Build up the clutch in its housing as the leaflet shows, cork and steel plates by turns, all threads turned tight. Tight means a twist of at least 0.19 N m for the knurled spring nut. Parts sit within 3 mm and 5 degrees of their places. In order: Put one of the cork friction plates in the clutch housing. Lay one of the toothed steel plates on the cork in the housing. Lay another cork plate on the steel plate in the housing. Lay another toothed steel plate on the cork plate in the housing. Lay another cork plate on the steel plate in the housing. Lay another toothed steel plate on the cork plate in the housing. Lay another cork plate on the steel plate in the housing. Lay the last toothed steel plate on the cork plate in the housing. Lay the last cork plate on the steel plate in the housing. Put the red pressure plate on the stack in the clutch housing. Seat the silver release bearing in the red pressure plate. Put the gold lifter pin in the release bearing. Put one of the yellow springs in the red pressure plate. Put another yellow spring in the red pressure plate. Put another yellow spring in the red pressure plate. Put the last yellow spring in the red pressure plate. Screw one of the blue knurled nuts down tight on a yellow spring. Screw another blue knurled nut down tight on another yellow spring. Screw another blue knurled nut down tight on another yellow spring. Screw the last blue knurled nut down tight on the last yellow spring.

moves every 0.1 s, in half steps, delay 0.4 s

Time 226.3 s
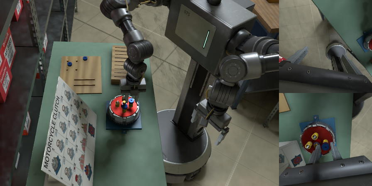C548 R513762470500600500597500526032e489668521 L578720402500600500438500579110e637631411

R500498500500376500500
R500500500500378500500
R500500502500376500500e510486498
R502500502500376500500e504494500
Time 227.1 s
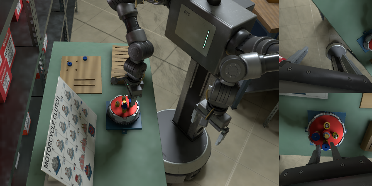C548 R513762470500600500446500584031e496657519 L578720402500600500438500579110e637631411

R500498500500376500500e496502502
R500500500500376500500e496504502
R498500500500376500500e498500502
R500500500500376500500e500500500
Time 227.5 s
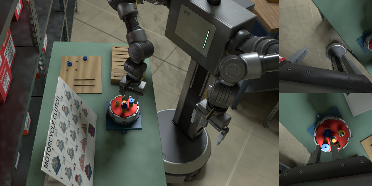C548 R513763470500600500403500522031e496656519 L578720402500600500438500579110e637631411

R500500500500378500500e498502500
R500500500500378500500e500500500
R500500502502376500500e502498500
R500498502502378500500
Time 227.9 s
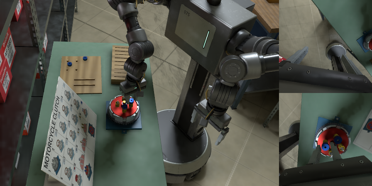C548 R513762470500600500429500430031e496657519 L578720402500600500438500579110e638631411

R500500500500386500500
R500500500500426500500
hold
hold
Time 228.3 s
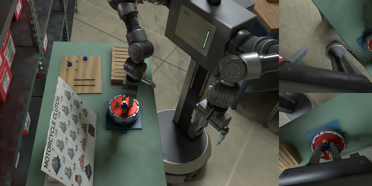C548 R513762470500600500498500400031e496657519 L578720402500600500438500579110e638631411

R500500500500500498500
hold
R500500500500500500500
R500500500500526500480
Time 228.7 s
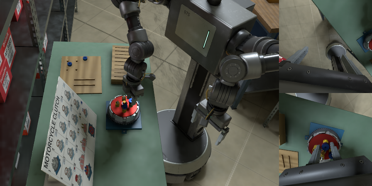C548 R513762470499600500550500413031e498654518 L578719402500600500438500579110e638631411

R500498500500574500500
R500498502500610500500
R500500500500622500500
R500500500500622500500
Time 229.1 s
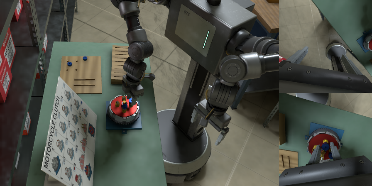C548 R513763470500600500549500413031e498655518 L578719402500600500438500579110e638631411

R500500500500622502500
R500498500500624502500
R500498500500622500500e486522504
R500498500498624500500
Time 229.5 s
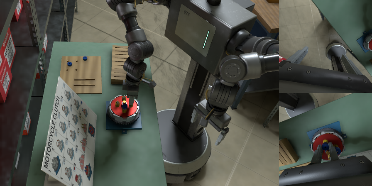C548 R513762470500600500486500401022e494659519 L578720402500600500438500579110e638631411

R500498500498624500500
R500498500500624500500
R500498500500622500500
R500498500500624500500e496506502
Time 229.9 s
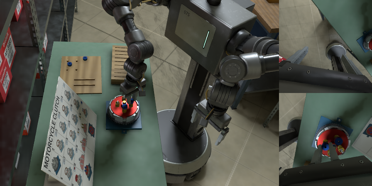C548 R513762470500600500415500447022e491664520 L578720402500600500438500579110e638631411

R500498500500626500500
R500498500500624500500e502494500
R500498500500624500500
R500498500500622502500e502494500
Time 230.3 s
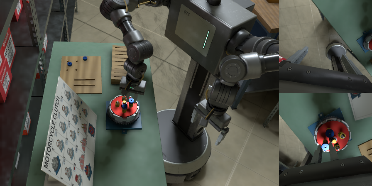C548 R513762470500600500409500542022e488670521 L578720402500600500438500579110e638631411

R500498500500622502500e500498500
R500498500500624500500e504492498
R500498500500624500500e500498500
R500498500500622500500e502494500
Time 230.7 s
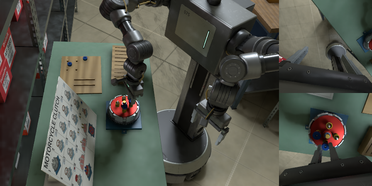C548 R513763470500600500465500594022e487671521 L578720402500600500438500579110e638631411

R500498500500622500500e500500500
R500498500500624500500e502496500
R500498500500622500500e500500500
R500498500500624500500e500500500
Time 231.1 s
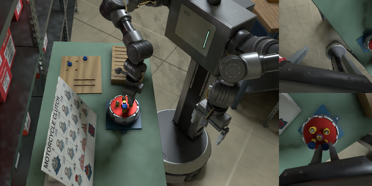C548 R513763470500600500550500586022e488671521 L578719402500600500438500579110e637630411

R500498500500624500500e500500500
R500498500500596500500
R500498500500552500500
hold
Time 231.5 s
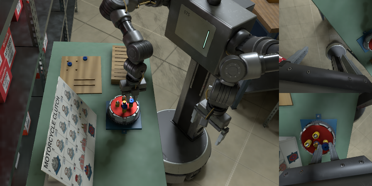C548 R513763470500600500598500517022e488670521 L578720402500600500438500579110e638631411

hold
hold
R500498500500450500510
R500498500500400500509
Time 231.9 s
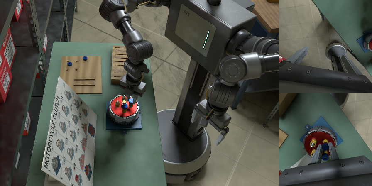C548 R513763470500600500588500453022e487672521 L578720402500600500438500579110e637631411

R500498502500378500500e514468496
R500500502500378500500
R500500502500376500500
R500500500500376500500e516470496
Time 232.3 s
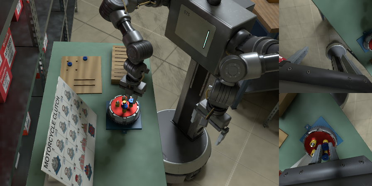C548 R513763470500600500593500463026e487671521 L578719402500600500438500579110e637631411

R500500500500376500500
R500498500500378500500
R500498500500376500500e522470494
R500500500500376500500
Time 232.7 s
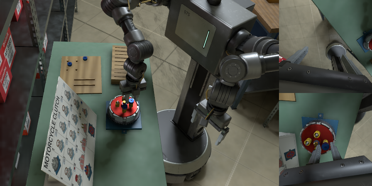C548 R513762470500600500588500547031e490665521 L578720402500600500438500579110e637631411

R500500502500376500500e512486496
R502500502500376500500e502494500
R500498500500376500500e500496502
R498500500500376500500e498500502
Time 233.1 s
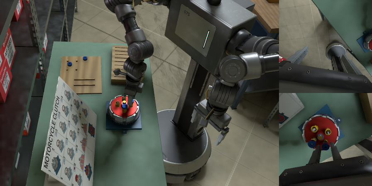C548 R513762470500600500519500598031e494659519 L578720402500600500438500579110e637631411

R500500500500376500500
R500500500500378500500e498500502
R500498500500378500500
R500500500500376500500e496504502
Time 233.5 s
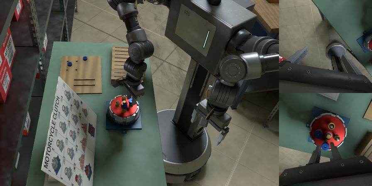C548 R513762470500600500436500577031e496657519 L578719402500600500438500579110e637630411

R500500500500376500500e496502502
R500500502500376500500e498502500
R500498500500376500500e496502502
R500500500500376500500
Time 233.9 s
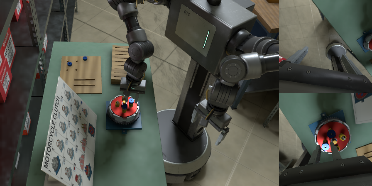C548 R513762470500600500401500488031e496656519 L578720402500600500438500579110e637631411

R500500500500376500500e500500500
R500500500502376500500
R500500502502376500500
R500500500500384500500
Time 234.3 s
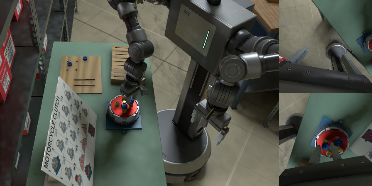C548 R513762470500600500446500416031e496657519 L578719402500600500438500579110e637631411

R502498500500426500500
R500500500500470500500
hold
hold
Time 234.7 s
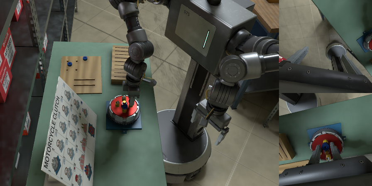C548 R513762470500600500531500405031e499654518 L578720402500600500438500579110e637630411

hold
R502498502500550500480
R502498502500598498500
R500500502500622498500
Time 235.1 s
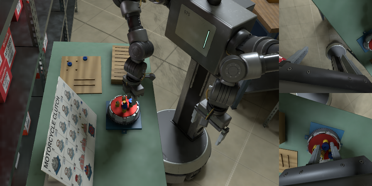C548 R513763470499600500552500415031e499653518 L578719402500600500438500579110e637630411

R498500500500624500500
R498500500500622500500
R498500502500624500500
R498500502500624500500
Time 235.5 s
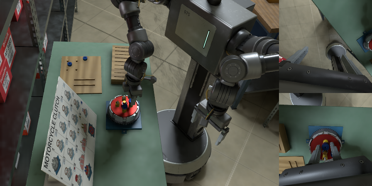C548 R513762470500600500521500402029e497655519 L578719402500600500438500579110e637630411

R498500502500624500500e486522504
R498500502500624500500
R498500502502624500500
R500500502502624500500
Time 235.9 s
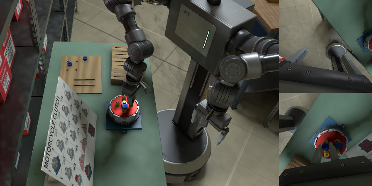C548 R513762470500600500430500429023e491663520 L578720402500600500438500579110e638630411

R500500502500624500500
R500500502500624500500e494514502
R500500502500622500500e498502502
R500500502500622500500e500500500
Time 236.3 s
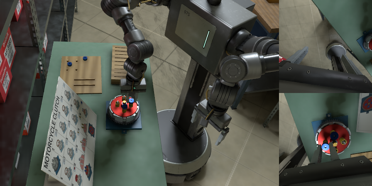C548 R513762470500600500400500498023e489666521 L578720402500600500438500579110e638630411

R500500502500622500500e500500500
R500500502500624500500e500500500
R500500502500624500500e500500500
R502500502500624500500e500500500
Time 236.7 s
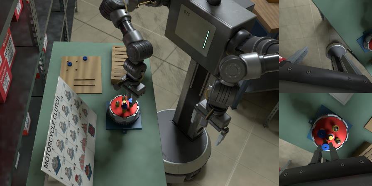C548 R513762470500600500435500576023e488670521 L578720402500600500438500579110e637631411

R500500500500624500500e500500500
R500500500500624500500e500500500
R500500500500624500500e500500500
R500500500500624500500e500500500
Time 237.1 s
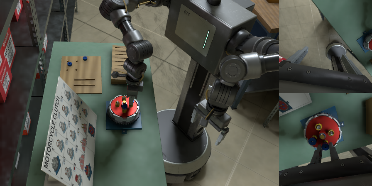C548 R513762470500600500528500596023e488670521 L578719402500600500438500579110e637631411

R500498500500624500500e500500500
R500498500500622500500
R500498500500616500500
R500498500500576500500e494514502
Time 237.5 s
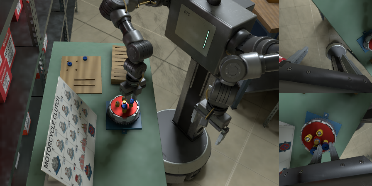C548 R513762470500600500587500549023e488670521 L578719402500600500438500579110e637631411

hold
hold
hold
hold
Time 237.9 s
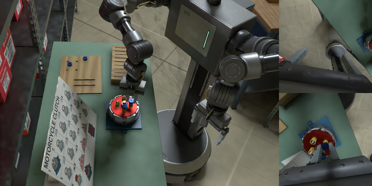C548 R513762470500600500591500459023e487674521 L578720402500600500438500579110e638630411

hold
R498498500500452500510
R498498500500402500508e506478500
R498500500498376500500
R502500500500376500500e512468498
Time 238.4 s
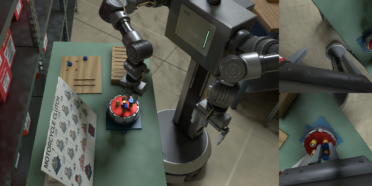C548 R513762470500600500589500454023e487673521 L578720402500600500438500579110e637630411

R502500500500376500500
R500498500500378500500
R500500500500378500500e516470496
R500500500500376500500
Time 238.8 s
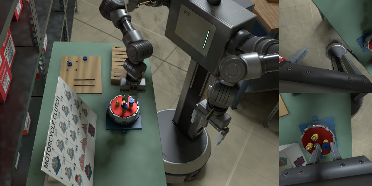C548 R513762470500600500598500518031e488670521 L578720402500600500438500579110e637631411

R500500502500374500500
R500500502500376500500e518472496
R500500500500378500500
R500498500500376500500
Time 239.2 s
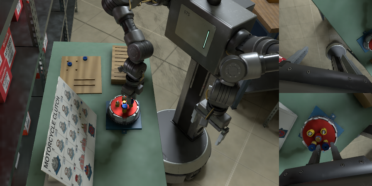C548 R513762470500600500549500587031e491664520 L578720402500600500438500579110e637630411

R500500500500376500500e508486500
R498500500500376500500e498500502
R500500502500376500500
R500498500500378500500e498498502
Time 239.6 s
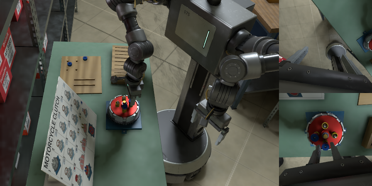C548 R513763470500600500463500593031e495658519 L578719402500600500438500579110e637631411

R500498500500376500500e498500502
R500500500500376498500e496502502
R500500500500376500500e496502502
R500500500500376500500e500500500
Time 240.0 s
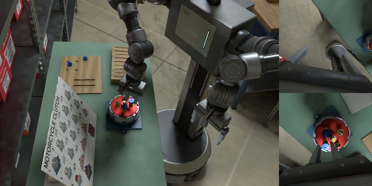C548 R513762470500600500402500520031e496656519 L578719402500600500438500579110e637630411

R500502502500378500500e500500500
R500500500500376500500e498500502
R500498500500378500500
R500500500500376500500e500500500
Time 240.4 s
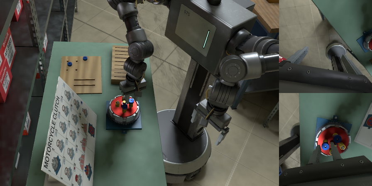C548 R513762470500600500423500436031e496657519 L578720402500600500438500579110e637630411

R500500500500376500500
R500500500500386500500
R500498500500424500500
hold
